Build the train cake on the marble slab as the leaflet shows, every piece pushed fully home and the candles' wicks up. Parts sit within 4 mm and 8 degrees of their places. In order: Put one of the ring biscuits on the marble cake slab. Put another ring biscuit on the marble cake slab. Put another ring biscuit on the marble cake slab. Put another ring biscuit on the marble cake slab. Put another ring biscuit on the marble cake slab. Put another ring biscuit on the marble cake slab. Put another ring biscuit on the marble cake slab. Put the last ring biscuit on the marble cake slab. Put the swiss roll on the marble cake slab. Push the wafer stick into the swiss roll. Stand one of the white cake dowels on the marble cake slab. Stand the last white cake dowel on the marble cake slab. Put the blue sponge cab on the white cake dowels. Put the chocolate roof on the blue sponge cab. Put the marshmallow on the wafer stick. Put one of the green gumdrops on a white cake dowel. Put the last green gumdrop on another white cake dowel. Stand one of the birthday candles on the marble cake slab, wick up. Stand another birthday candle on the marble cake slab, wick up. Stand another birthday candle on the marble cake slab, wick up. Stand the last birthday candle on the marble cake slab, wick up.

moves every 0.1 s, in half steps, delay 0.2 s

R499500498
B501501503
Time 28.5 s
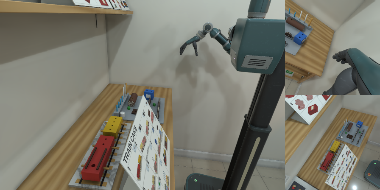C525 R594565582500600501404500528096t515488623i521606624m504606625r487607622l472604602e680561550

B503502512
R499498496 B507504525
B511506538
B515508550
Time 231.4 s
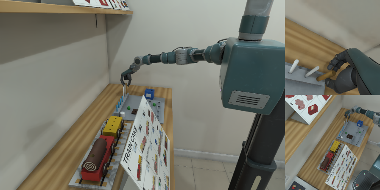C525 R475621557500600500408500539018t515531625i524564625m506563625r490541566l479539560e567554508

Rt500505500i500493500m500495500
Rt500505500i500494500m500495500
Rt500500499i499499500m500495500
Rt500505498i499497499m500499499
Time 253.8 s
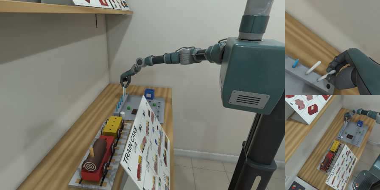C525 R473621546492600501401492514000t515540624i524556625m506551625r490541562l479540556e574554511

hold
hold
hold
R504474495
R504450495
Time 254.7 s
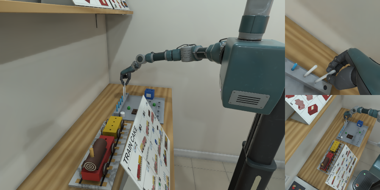C525 R474612545492600501401492514000t515540624i524556625m506551625r490541562l479540556e577548514

R521470437502496499500
R519478414500496500500
R513484394500494500500e527482509
R508488386500494500500
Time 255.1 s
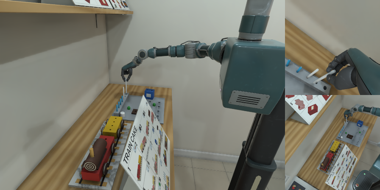C525 R477604537492600502401492511000t515540624i524556625m506551625r490541562l479540556e585544517

R501490383499494498500
R500494384499494498500
R497494383499494498500
R497496383500494500500
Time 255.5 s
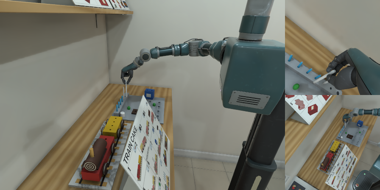C525 R478602515492600501401492508000t515540624i524556625m506551625r490541562l479540556e587542517

R494494383500494500500
R492496384500492500500e466504491
R491496385499492498500
R491496385499494498500
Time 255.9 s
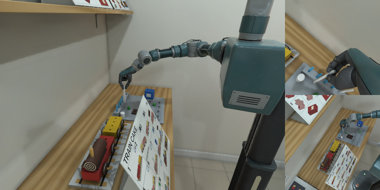C525 R476601491492600501400492504000t515540624i524556625m506551625r490541562l479540556e582544516

R490498383500494500500
R488498384500494500500
R485498384500494500500e436512470
R484498385500494500500e432512465
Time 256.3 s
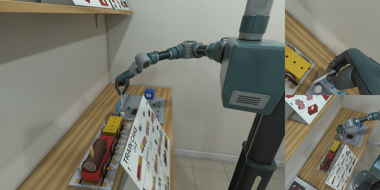C525 R474601468492600500400492499000t515540624i524556625m506551625r490541562l479540556e571547512

R484498385500494500500e432514460
R482500386500494500500e430514454
R480502387500494500500e429512448
R478504388500494500500e429514441
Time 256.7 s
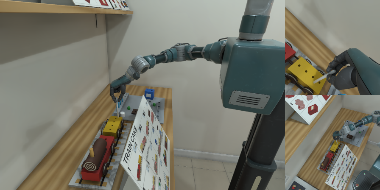C525 R470600445492600500400492495000t515540624i524556625m506551625r490541562l479540556e557549503

R477508389501494502500e433516436
R475508393501494502500e439518434
R476512411500494500500e450514440
R481514434500496500500e462510451
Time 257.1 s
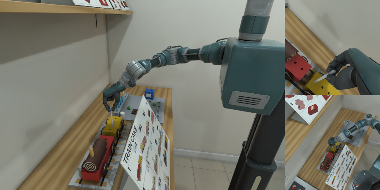C525 R465602423492600500401492491000t515540624i524556625m506551625r490541562l479540556e543552490

R489512464
R496510486
R502506499
hold
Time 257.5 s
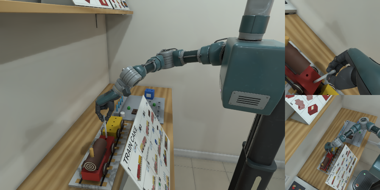C525 R462604412492600499401492488000t515540624i524556625m506551625r490541562l479540556e537554484

hold
R501500497
hold
Rt501503499i499497499r500500499
hold
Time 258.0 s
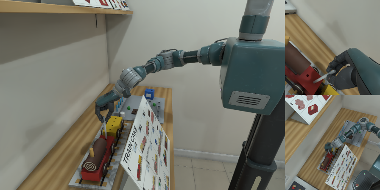C525 R462605412492600499401492489000t515540624i524556625m506551625r490541562l479540556e538554484

hold
hold
hold
R502500499
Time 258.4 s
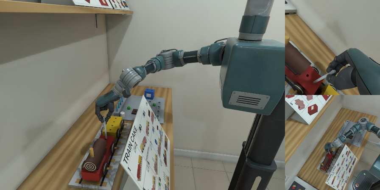C525 R462605412492600499401492489000t516539624i524556625m506551625r490541561l479540556e538554484

R502502499
hold
R501500497
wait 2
R502500499500500504500
R506504501500500507500
R506508501
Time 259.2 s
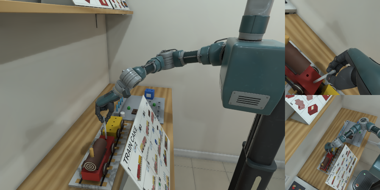C525 R462605412492600499401492489000t516539624i524556625m506551625r490541561l479540556e538554484

R502508499
R501506497
R501506497
hold
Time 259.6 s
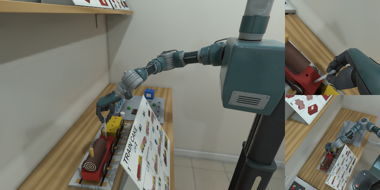C525 R462607413489599499401489489000t516539624i524556625m506551625r490541561l479540556e539556485

hold
hold
R502506496
R502512496
